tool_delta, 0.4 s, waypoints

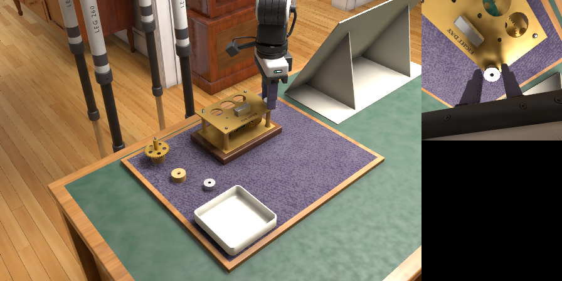R 113 583 872, 0 100 0, -17 0 99, 32. Base. Camera 697, -3 63 78, 100 4 0

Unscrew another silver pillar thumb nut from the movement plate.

R500500500500500499468
